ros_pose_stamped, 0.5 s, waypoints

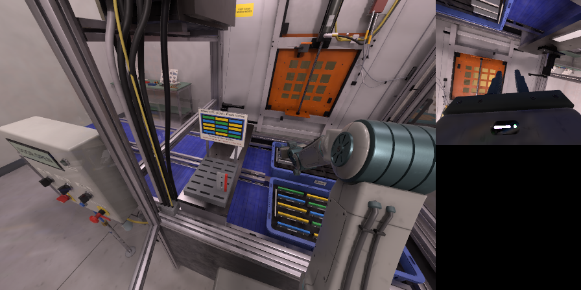R 706 0 1166, 92 12 -36, -22 94 -25, 27. Base. Head 16 35. Camera 8 175 1615, 78 23 -58, 28 -96 0
pose: {position: {x: 0.7056, y: -0.0003, z: 1.1660}, orientation: {x: -0.166, y: 0.809, z: -0.041, w: 0.563}}
gripper: {position: 0.0272}
base: {forward: 0.0000, left: 0.0000, turn_left: 0.000}
head: {pan: 0.280, tilt: 0.619}

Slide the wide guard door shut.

pose: {position: {x: 0.6682, y: -0.0542, z: 1.2563}, orientation: {x: -0.020, y: 0.721, z: -0.007, w: 0.693}}
head: {pan: 0.279, tilt: 0.619}
